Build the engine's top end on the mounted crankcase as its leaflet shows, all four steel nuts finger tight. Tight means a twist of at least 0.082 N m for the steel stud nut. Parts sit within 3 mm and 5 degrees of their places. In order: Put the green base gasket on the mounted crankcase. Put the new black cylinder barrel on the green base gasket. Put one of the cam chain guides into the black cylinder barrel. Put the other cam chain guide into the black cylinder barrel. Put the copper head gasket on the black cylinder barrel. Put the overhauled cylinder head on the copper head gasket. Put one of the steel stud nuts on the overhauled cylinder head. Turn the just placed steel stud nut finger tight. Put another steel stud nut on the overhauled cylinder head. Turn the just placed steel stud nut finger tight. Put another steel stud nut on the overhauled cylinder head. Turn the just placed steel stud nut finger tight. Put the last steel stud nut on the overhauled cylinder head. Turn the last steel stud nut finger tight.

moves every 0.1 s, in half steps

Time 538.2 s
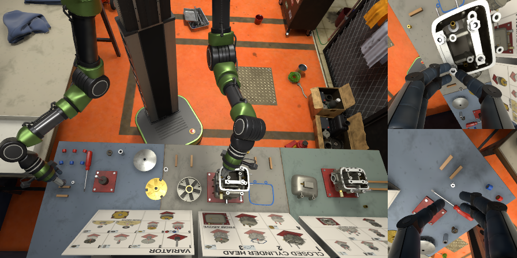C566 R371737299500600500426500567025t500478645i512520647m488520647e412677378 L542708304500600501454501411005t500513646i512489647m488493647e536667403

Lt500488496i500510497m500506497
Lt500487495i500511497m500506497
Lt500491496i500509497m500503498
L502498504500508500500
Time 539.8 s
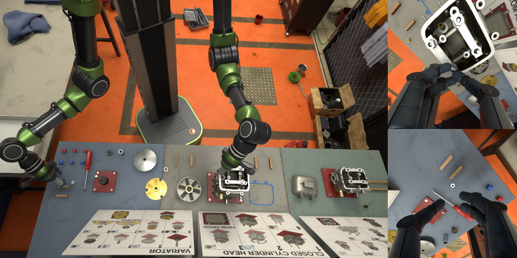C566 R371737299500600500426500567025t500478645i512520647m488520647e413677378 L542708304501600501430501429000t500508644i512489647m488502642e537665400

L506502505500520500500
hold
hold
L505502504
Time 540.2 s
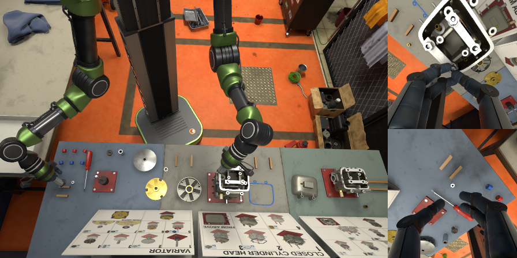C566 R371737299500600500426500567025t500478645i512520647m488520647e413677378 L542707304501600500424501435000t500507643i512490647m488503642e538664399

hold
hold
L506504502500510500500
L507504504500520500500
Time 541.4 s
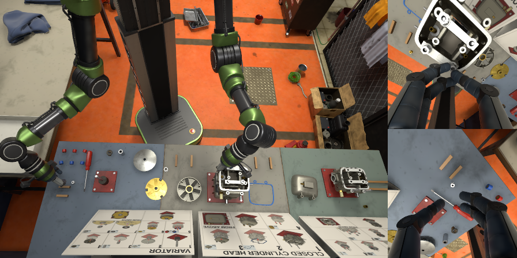C566 R371737299500600500426500567025t500478645i512520647m488520647e413677378 L542707305500600500413500451000t500506643i512489647m488503642e539662397

L506506499
hold
hold
L502500501500500500500
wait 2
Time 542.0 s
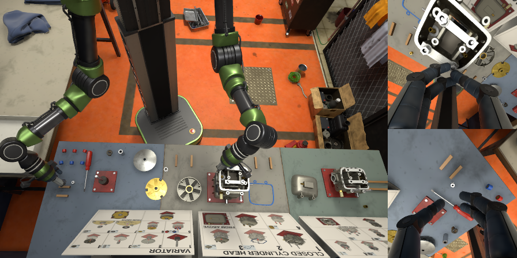C566 R371737299500600500426500567025t500478645i512520647m488520647e412677378 L542707305500600501412500453000t500505642i512489647m488502642e540662397

hold
L500500503
hold
L502500501
hold
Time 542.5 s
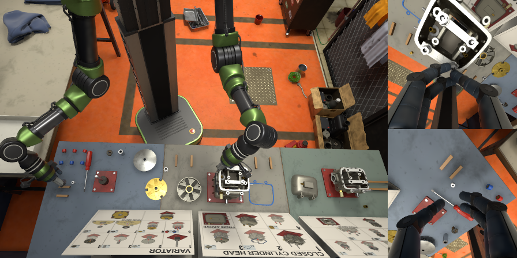C566 R371737299500600500426500567025t500478645i512520647m488520647e412677378 L542707305500600501412500453000t500504642i512490647m488502642e539662397

L500498503
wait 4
Lt500493496i500512494m500500499
L500500500t500505501i500501498m500489503
Lt500514503i500493499m500482504
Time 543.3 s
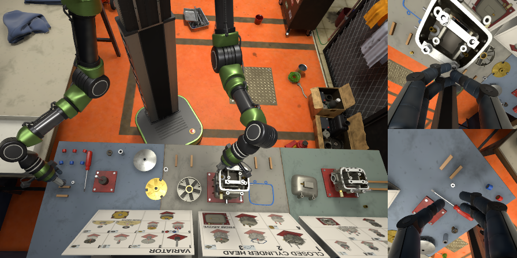C566 R371737299500600500426500567025t500478645i512520647m488520647e412677378 L542707305500600501412500453000t500505642i512489647m488498642e539662397

Lt500515504i500491500m500482505
Lt500514503i500491500
Lt500507501i500495500m500494501
Lt500502500i500499500
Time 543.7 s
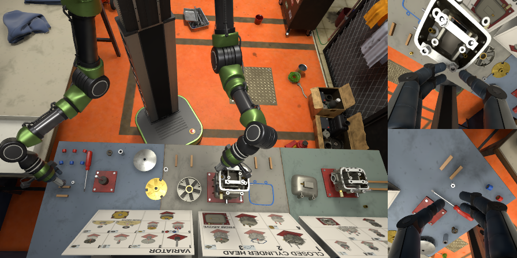C566 R371737299500600500426500567025t500478645i512520647m488520647e412677378 L542707305500600500412500453022t500521646i512481646m488482647e539662397

hold
Lt500499500
hold
hold
L503502500503486497500
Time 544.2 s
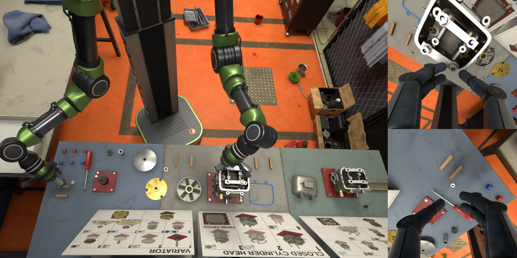C566 R371737299500600500426500567025t500478645i512520647m488520647e412677378 L542707305500600500412500453021t500520645i512481646m488482647e539662397

L503504497504474495500
L503504497505464494500
L500502500504462495500
L502500501504460495500
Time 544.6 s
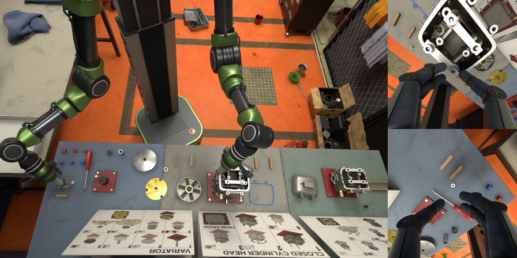C566 R371737299500600500426500567025t500478645i512520647m488520647e412677378 L542708304502600504422504438021t500520645i512481646m488482647e538663397

L500498503502460494500
L500496503504460493500
L499498502504464493500
L500498503503474497500
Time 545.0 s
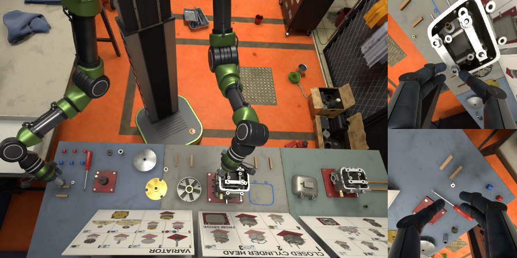C566 R371737299500600500426500567025t500478645i512520647m488520647e412677378 L542708304505600507439508421021t500520645i512481646m488482647e536664399

hold
L502498504500496500500
hold
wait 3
L500500503t500496500i500504500m500504500
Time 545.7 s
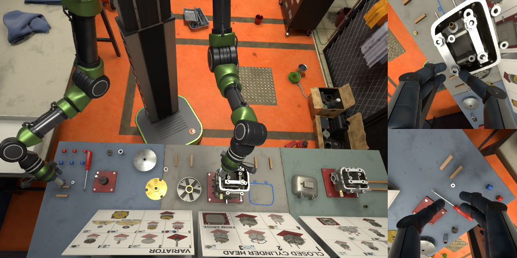C566 R371737299500600500426500567025t500478645i512520647m488520647e412677378 L542708304505600508443509418021t500520645i512481646m488482647e536664399

Lt500495500m500505500
Lt500495500i500505500m500505500
Lt500495500i500505500m500505500
Lt500501500i500505500m500505500
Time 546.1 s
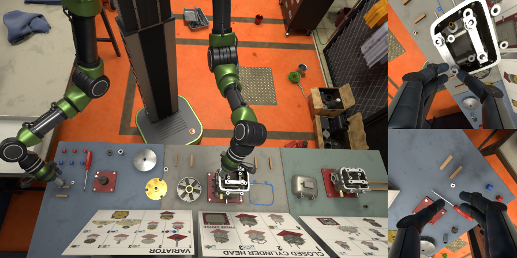C566 R371737299500600500426500567025t500478645i512520647m488520647e412677378 L542708304505600508443509418012t500515646i512486647m488487647e536664399

Lt500501500i500505500m500505500
Li500505500m500505500
Li500505500m500505500
Li500505500m500505500
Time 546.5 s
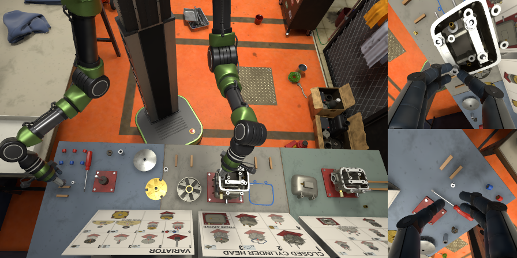C566 R371737299500600500426500567025t500478645i512520647m488520647e412677378 L542708304505600508443509418007t500516646i512492647m488492647e536664399

Lt500494498i500503499m500503499
Lt500486495i500509496m500508496
Lt500480491i500513493m500512493
Lt500482491i500513493m500511494
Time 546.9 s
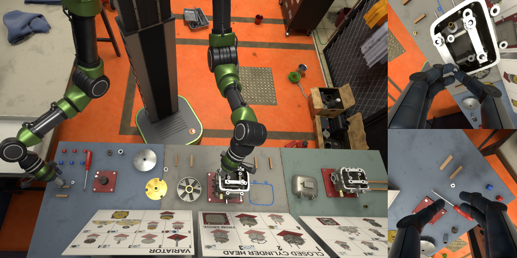C566 R371737299500600500426500567025t500478645i512520647m488520647e412677378 L542708304505600508443509418000t500511644i512494646m488500643e536664399

L502500504t500482491i500515492m500509495
Lt500483492i500516492m500506497
Lt500486493i500516492
hold
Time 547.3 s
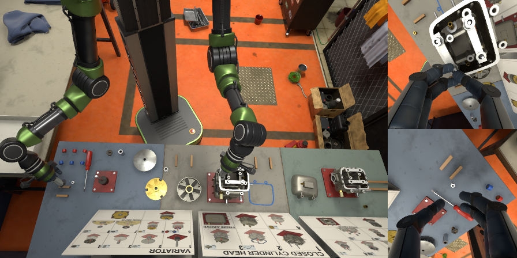C566 R371737299500600500426500567025t500478645i512520647m488520647e412677378 L542708304505600508443509418000t500509643i512494646m488505641e536664399

hold
hold
hold
L503500505500502500500
